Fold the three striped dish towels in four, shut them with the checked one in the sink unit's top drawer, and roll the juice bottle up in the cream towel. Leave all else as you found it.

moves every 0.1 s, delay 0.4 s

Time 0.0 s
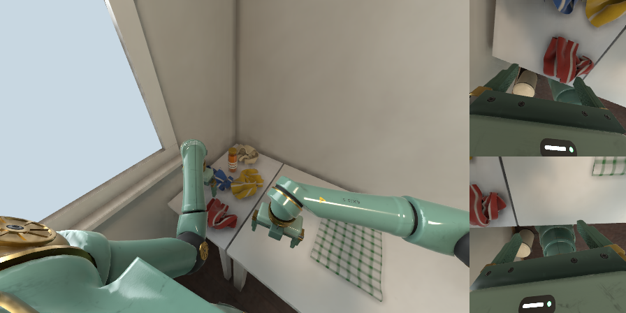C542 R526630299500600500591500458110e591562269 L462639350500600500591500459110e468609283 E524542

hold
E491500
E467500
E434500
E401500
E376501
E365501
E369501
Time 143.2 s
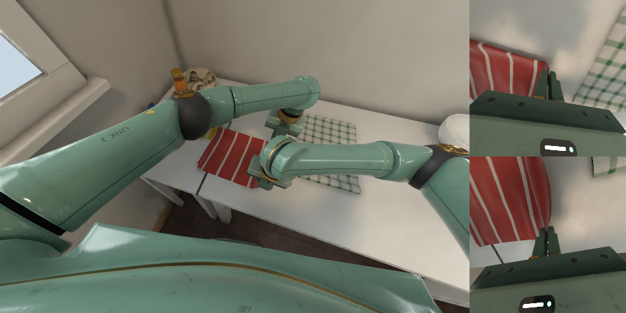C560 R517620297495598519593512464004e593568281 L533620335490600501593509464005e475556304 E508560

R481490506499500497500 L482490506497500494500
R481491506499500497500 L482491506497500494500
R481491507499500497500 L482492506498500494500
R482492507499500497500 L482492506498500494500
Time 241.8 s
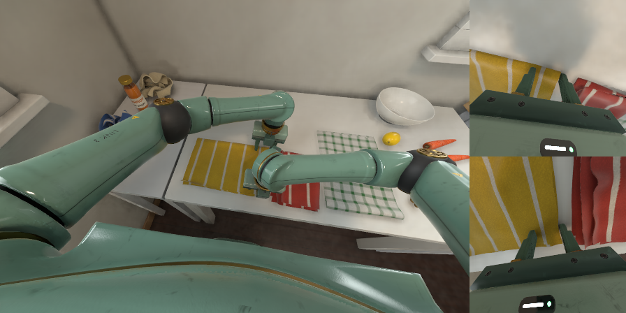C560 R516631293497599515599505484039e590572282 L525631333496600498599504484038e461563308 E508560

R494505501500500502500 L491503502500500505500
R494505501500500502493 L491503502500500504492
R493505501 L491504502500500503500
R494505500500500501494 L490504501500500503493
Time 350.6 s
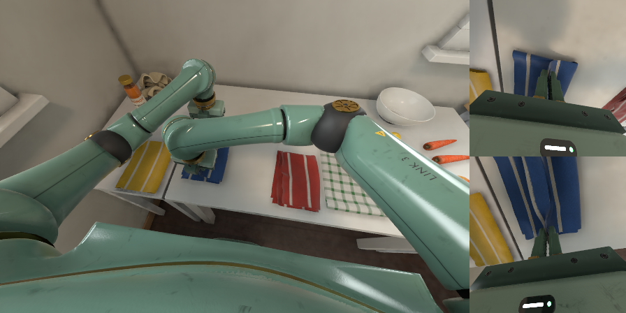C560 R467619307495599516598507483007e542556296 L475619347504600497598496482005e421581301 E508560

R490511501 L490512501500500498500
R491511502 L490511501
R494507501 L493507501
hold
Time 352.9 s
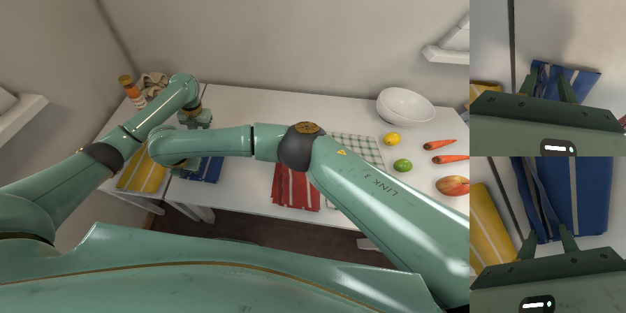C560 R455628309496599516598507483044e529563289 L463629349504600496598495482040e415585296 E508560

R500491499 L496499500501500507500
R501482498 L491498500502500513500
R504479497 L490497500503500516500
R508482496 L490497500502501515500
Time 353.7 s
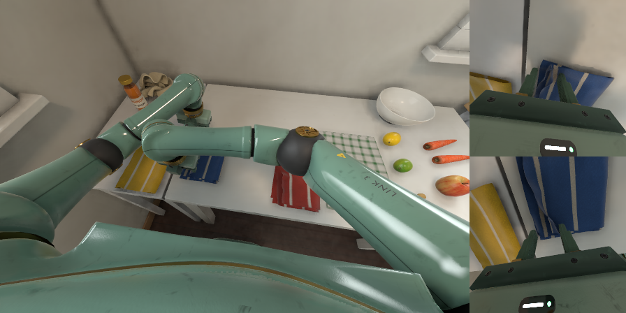C560 R455623308495598517598508483044e529564289 L459628349488599499598512482040e415583298 E508560

R534490489499501498500 L494499499501500501500
R535490489 L494500499501500502500
R535490489498500498500e531493505 L494500498500500502500
R533491490498500498500 L494499498500500502500
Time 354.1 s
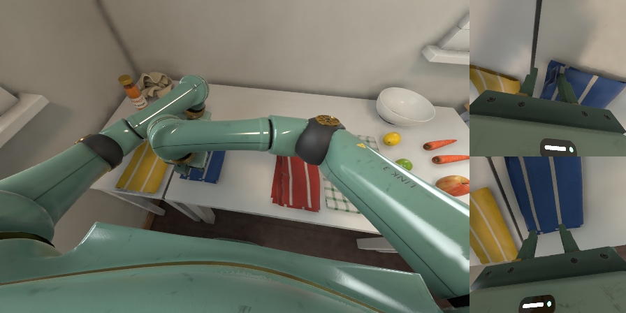C560 R464617306496599517598507483044e539561293 L455628349477597500596522482040e415581299 E508560

R520495494 L496499499
hold
R501500499
hold
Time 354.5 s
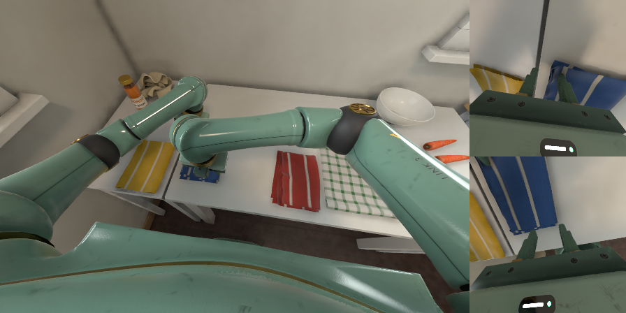C560 R477613302497599516598506482044e553558296 L453628348475597501595525482040e414581299 E508560

hold
hold
L500499500
Le502503499
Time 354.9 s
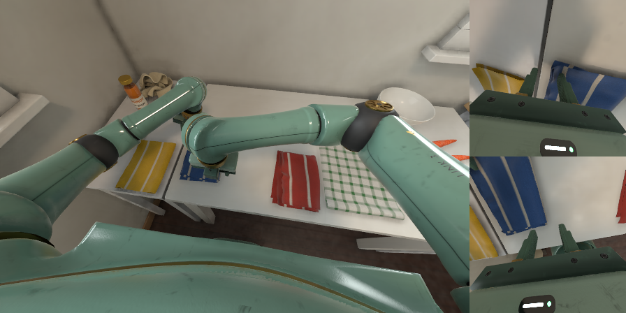C560 R484611300499599515598504482044e557556297 L452628348474597501595526482040e413581299 E508560

hold
hold
hold
R514499497500494500496 L500490499499504497495
R528499495500488500492 L500480498498507495490e488487504
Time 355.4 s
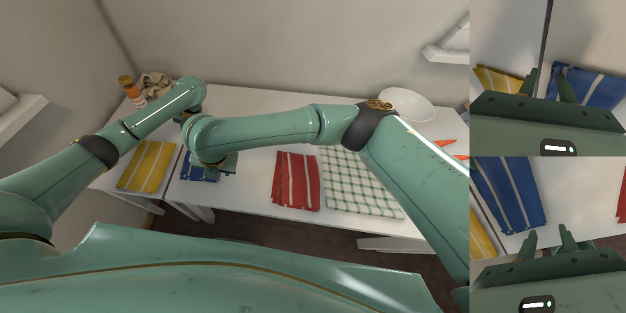C560 R484611300499599515598504482044e557556297 L452627348474597501595526482040e413581298 E508560

R534499494499486501500 L503477496497508495500e485481507
R533499493499486501496 L507480492497509494497e487482506
R532500493500486501500 L513485488497512493500
R531500494501485501496 L519489484498514493497
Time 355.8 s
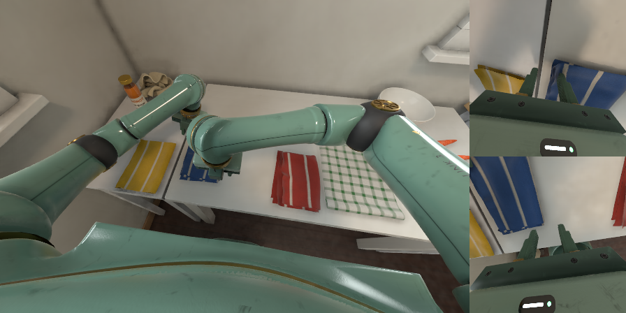C560 R488611299498599515599504488036e560556297 L452625348477597501595523478030e413581298 E508560

R530501494501484501500e537511484 L525492481499515493500
R529500494501484502495 L528494479499515493496
R528501494501485502500 L529495478499516493500
R528501494501485502496 L530495478499516493497
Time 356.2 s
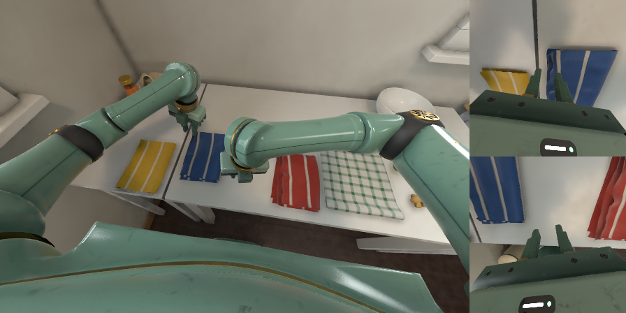C560 R500611297494599514600506506032e576559293 L455618345484599501593515465027e407575300 E508560

R528501493500485502500 L530495478499515493500e510510498
R529500494501485502496 L529495478499515493497e511511497
R529500494501484502500 L529494478499515493500e512510497
R528501493501484502495 L529494478500515493496
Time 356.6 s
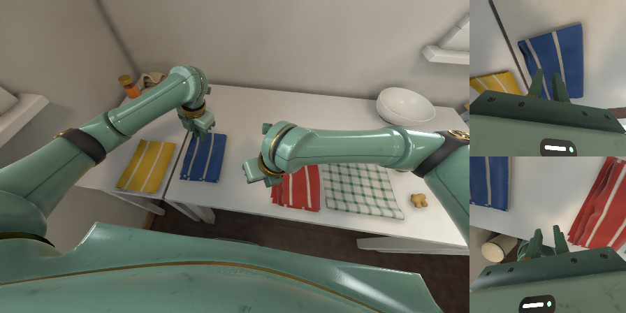C560 R514611294486598514594509533019e592563285 L468615335496600502581504442016e408576300 E508560

R526502494501485502500 L530497477500516493500
R524503495501485502500 L530499477499516493500
R521505496502485502500 L530502478500515493500e518517491
R517506496504485502500 L531505478502515492500e521522487
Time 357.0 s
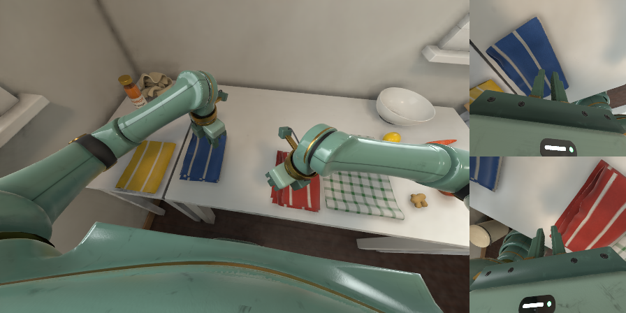C560 R527611291480597511584511554009e607564273 L480612326507600501566496425009e413580299 E508560

R514508496505485503500 L532507478504515492500e522524483
R512509498505485503503 L532509478504514493503e523523481
R512510498504485503503 L532510478504515493503e524522479
R512509498504485503494 L532510478504515493494e523521478
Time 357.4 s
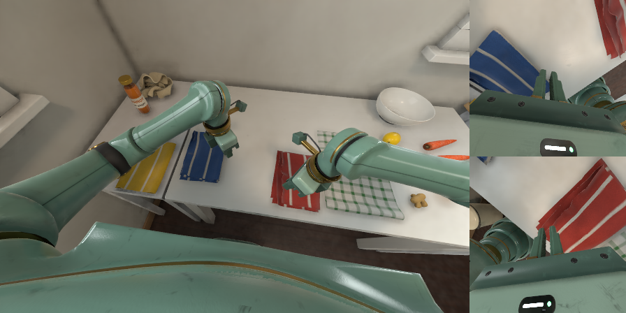C560 R536613289475596509569511571010e617563261 L493613316517599498546490412009e420586297 E508560

R512509497505485503500 L532510477504515493500e522519477
R511509497505485503495 L532510477504515493495e521516477
R511509497505485503500 L531510478503514493500e519513478
R512510498504485503500 L532510478503514492500e518512479
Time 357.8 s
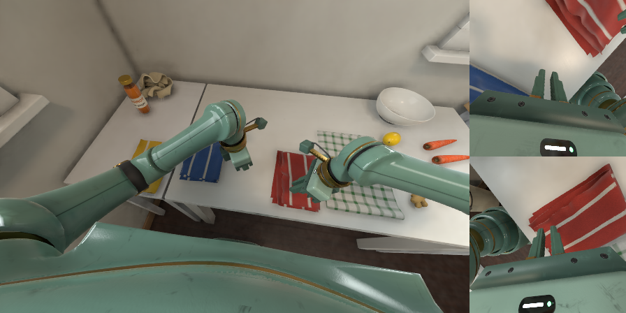C560 R542617288468594509551509586004e623563251 L507617307527596499524492403003e430595289 E508560

R511509498504486503500 L532509478504515492500e517509481
R510508497504486503500 L530509479504514493500
R507505498503491502500 L518505486502509496500
L505502495501503498500
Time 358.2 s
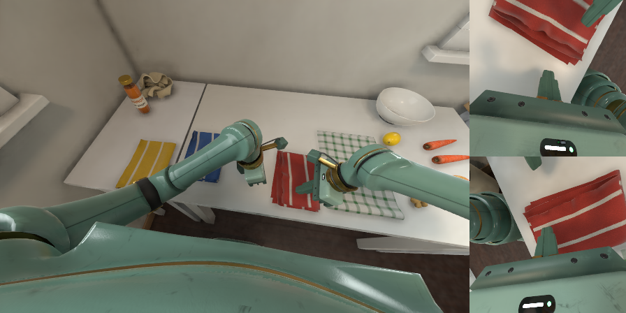C560 R547621287462592508530504595000e626562243 L521622298536593496502495400000e439602280 E508560

L500500500
hold
hold
hold
